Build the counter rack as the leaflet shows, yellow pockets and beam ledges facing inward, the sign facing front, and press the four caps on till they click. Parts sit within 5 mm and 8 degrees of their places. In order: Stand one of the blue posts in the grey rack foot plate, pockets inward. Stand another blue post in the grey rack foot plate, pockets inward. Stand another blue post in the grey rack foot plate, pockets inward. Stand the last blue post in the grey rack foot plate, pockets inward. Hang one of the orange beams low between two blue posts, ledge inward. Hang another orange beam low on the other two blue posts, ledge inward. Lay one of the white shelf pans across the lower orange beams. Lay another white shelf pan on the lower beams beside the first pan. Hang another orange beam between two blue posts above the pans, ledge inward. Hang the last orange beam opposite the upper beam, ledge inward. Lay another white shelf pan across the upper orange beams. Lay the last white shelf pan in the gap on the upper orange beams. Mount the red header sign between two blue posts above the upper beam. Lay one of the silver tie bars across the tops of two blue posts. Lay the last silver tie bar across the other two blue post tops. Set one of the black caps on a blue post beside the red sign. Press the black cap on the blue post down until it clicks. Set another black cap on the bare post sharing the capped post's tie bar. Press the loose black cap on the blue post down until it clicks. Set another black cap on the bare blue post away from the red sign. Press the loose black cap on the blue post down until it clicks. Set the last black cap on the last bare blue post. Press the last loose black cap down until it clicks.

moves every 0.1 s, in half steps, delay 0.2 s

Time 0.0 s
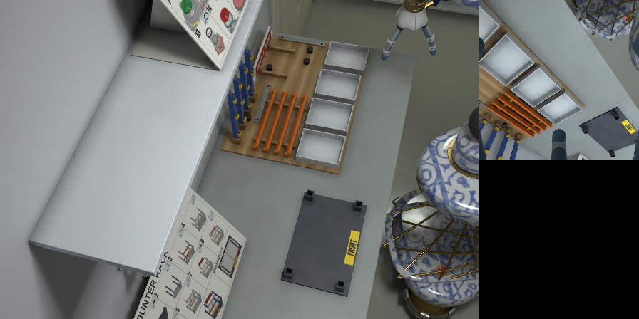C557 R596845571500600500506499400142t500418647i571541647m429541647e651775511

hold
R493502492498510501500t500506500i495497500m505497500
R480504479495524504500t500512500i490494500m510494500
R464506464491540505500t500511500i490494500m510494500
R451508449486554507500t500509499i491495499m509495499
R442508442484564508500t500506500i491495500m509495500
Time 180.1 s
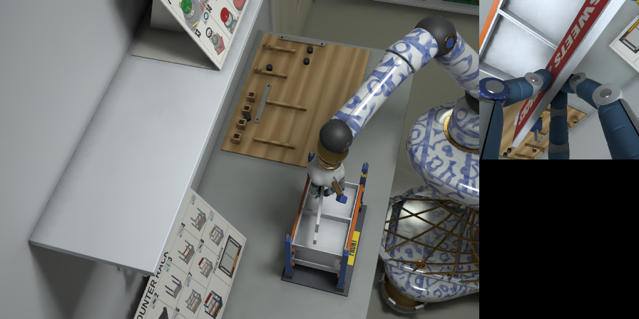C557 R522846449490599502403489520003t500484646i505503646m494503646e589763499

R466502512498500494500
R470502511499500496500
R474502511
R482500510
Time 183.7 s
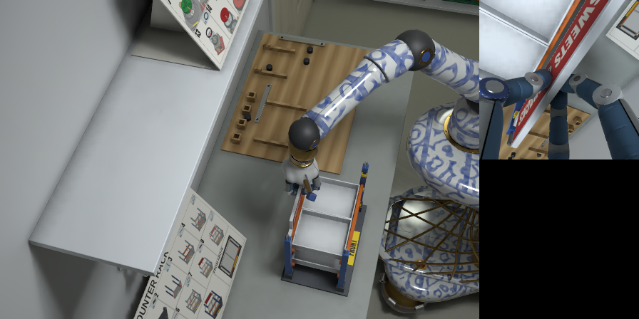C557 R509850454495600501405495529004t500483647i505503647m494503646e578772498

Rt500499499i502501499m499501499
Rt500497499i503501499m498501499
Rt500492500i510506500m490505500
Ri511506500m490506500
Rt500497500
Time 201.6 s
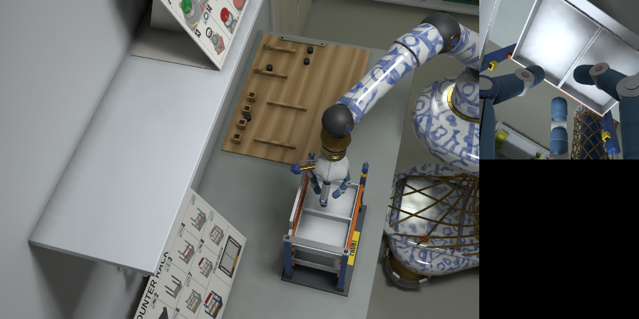C557 R527844448492597479528523593034t500475646i521512646m478512647e594769508

B500467500
B500480500
B500492500
hold
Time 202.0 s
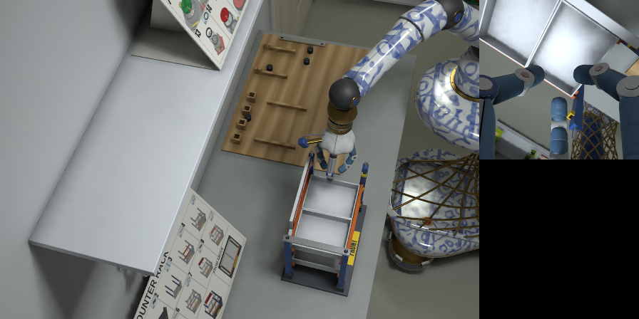C557 R532844465492597479529523593034t500475646i521512646m478512647e600769526

hold
hold
hold
hold
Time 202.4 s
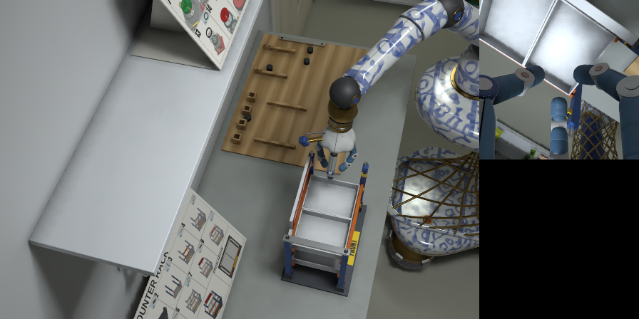C557 R532844465492597479529523593034t500475646i521512646m478512647e600769528

R499500504m501500500
R500504523t500501500i499500500
R497510547502500499500
R498518579504500499500
R497522601506500498500
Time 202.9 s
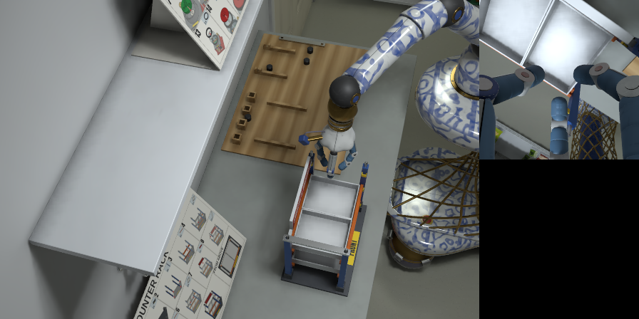C557 R532845467492597479528523593033t500475646i521512646m479512647e601769529

R495524614506500498500
R496526616506500498500
R496528616
R498528615505500496500
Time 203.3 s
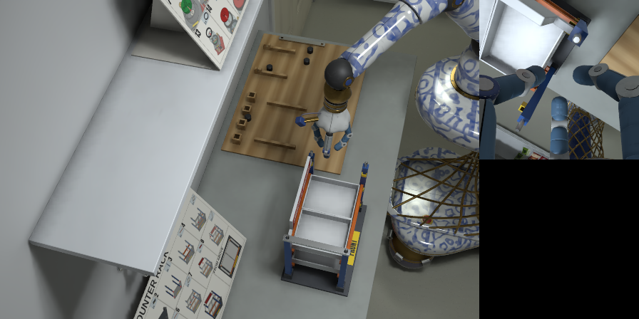C557 R531849487493598482529520594032t500476646i521512646m479512647e603764538

R498528615505500496500
R496526616506500498500
R496526616506500498500
R496526616506500498500
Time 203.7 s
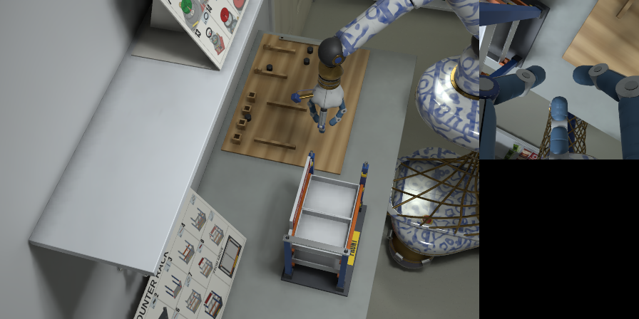C557 R531856513495599484529517594032t500476646i521512646m479512647e605761548

R496528616
R496528616504500499500e490508546
R498528615506500498500e489510546
R496526616506500498500
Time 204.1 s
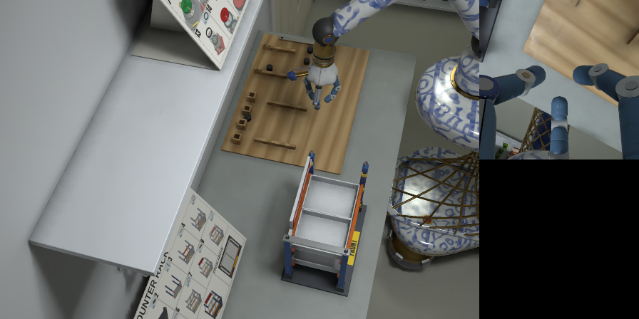C557 R530861538495599487529514595032t500476646i521512646m479512647e604761556

R498526615506500498500
R496528616
R496528616504500499500
R496528616506500498500
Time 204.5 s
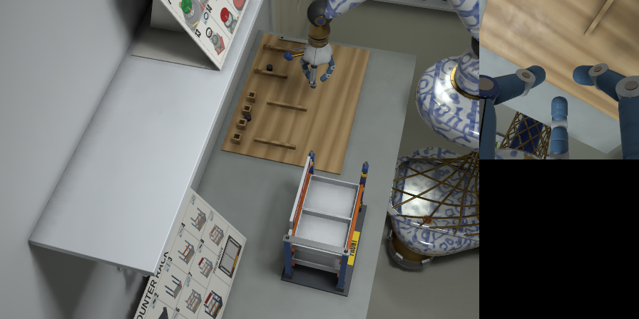C557 R529867563497599490529510595032t500476646i521512646m479512647e601764566

R498528615506500498500
R497528613
R498528615504500501500
R498530615506500500500
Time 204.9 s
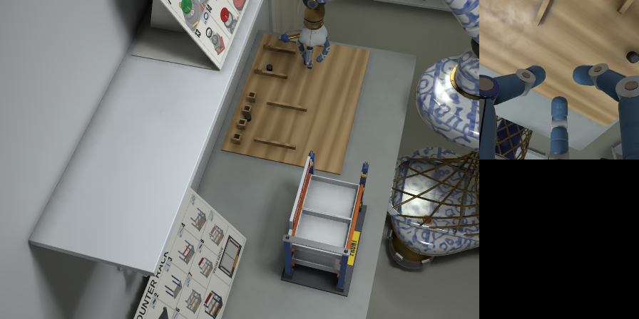C557 R528873585498600492529508595032t500476646i521512646m479512647e597770576

R495530614506500498500
R495532614504500499500
R496536611504500501500
R498538611506500500500e487566560
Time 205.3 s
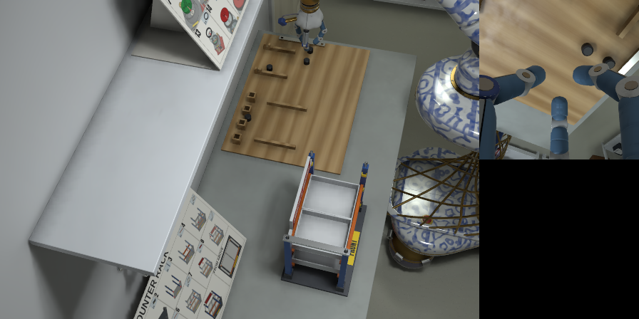C557 R528880614500600495529504596032t500476646i521512646m479512647e593779587

R495546608e486578558
R495556601504500501500e485586550
R497564577
R499570551
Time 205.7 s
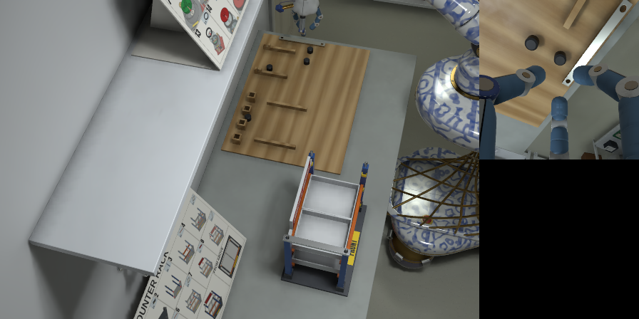C557 R527889638501600498529502596032t500476646i521512646m479512647e590794599

R498564526503500501500
R496550508
R497528499
hold
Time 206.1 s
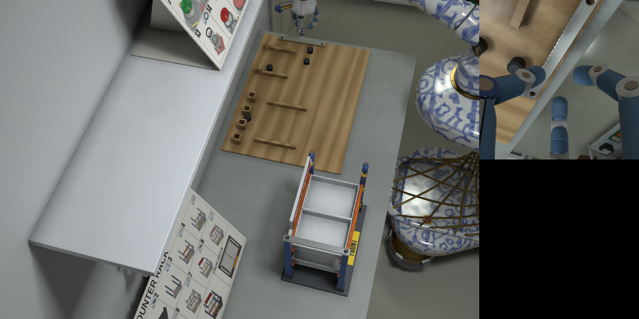C557 R527903650501600499529501596032t500476646i521512646m479512647e587811606

hold
hold
R499510498
R499520498
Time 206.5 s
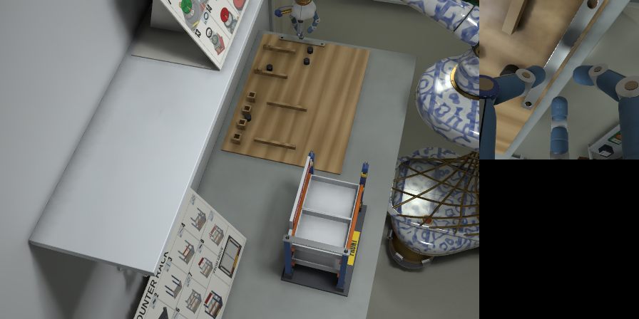C557 R526907650500600500529500596032t500476646i521512646m479512647e587813606

R497524499
R498524501
R500524500
R500520500
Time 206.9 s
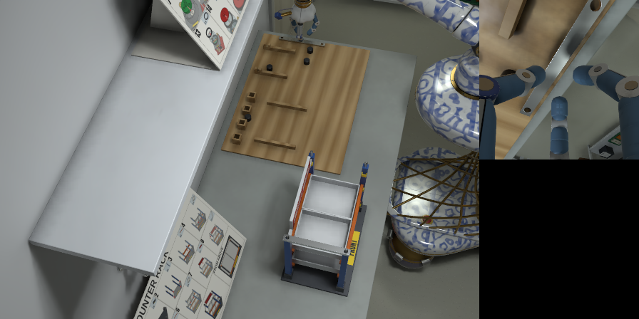C557 R526910650500600500529500596032t500476646i521512646m479512647e586815606

R500512500
hold
hold
hold
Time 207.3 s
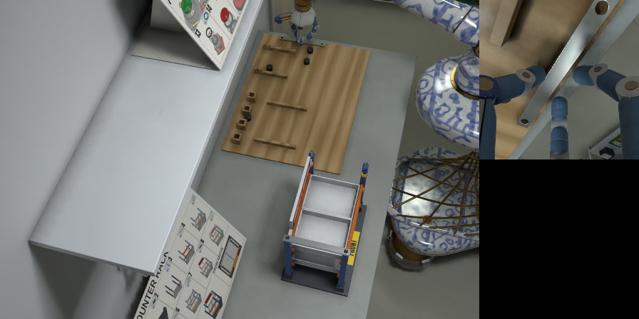C557 R526915650501600500529500596032t500476646i521512646m479512647e585818606

R500500500
R500502500
hold
R500502500t500502500i498498500m502498500
Rt500505500i496497500m504497500
Rm504497500
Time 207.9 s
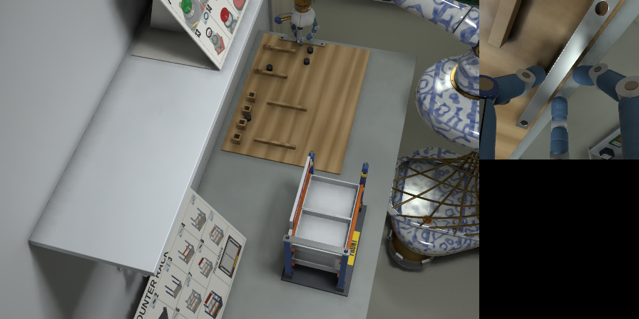C557 R526915650500600500529500596032t500476646i520512646m479512647e585819606

Rt500499500i496498500m505497500
Rt500498500i496498500m505497500
Ri496497500m505497500
R502502499i496497500m505497500
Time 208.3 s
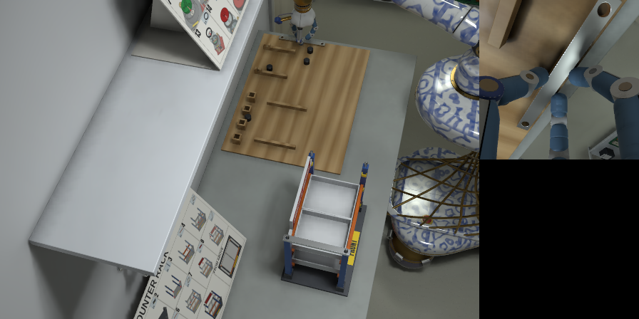C557 R526915650500600500529500596023t500479647i516510647m484509647e585819606

Ri495497500m505497500
R500502500i495497500m501499499
Ri495497500
Ri495497499
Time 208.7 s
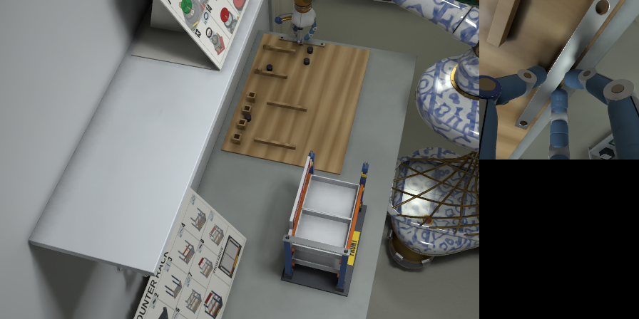C557 R526915650500600500529500596017t500477647i512507647m489507648e585819606

Ri494496499
Ri494496499
Rt500504499i495496497m503498499
R501504497t500508497i491494494m509495496
Rt500512495i487491490m513493492
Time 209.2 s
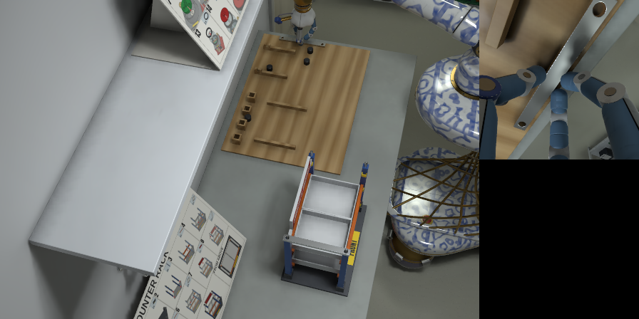C557 R526915650500600500529500596015t500477647i508506648m488507646e585819606

Rm511493493
Rt500512496m510493494
Ri489491492
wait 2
R500500500
R500498500
R501496502t500511495
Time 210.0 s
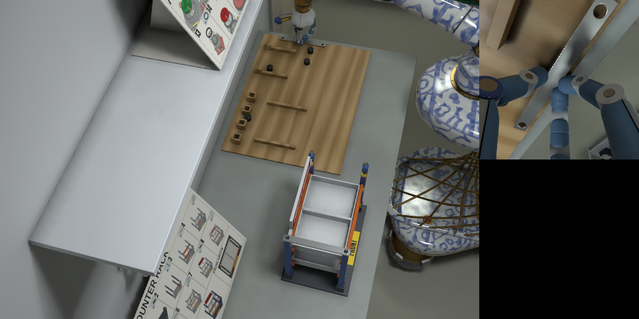C557 R526915650500600500529500596008t500479647i504505646m493505645e585819606

R501492502
R500478500
R500464500
R502458499
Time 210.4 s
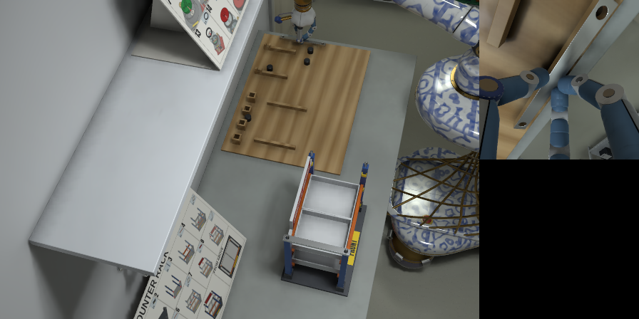C557 R526915650500600500529500596008t500480646i504505646m493505645e585818606

R500460500
R500476500
hold
R500500500
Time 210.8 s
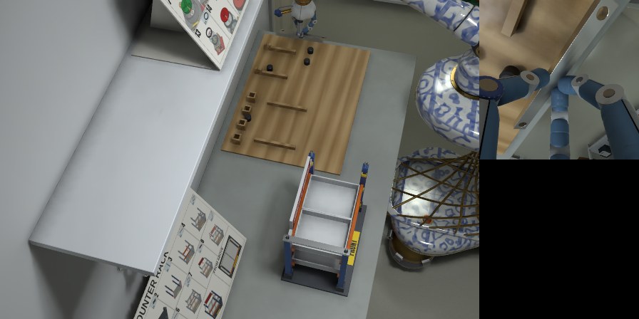C557 R526907650500600500529500596007t500481645i504505646m492505645e586812606

hold
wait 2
R503490478500490500500
R507478453498476501500
R510462426496462501500
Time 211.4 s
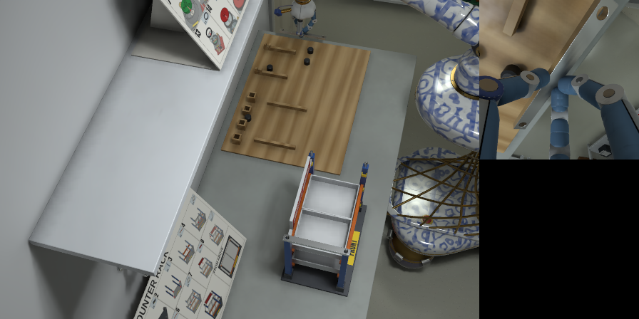C557 R526906650500600500528500596007t500481645i504505646m492505645e586812606

R512454407494452502500
R512448394492446503500
R513448392492444503500
R515448391492446503500
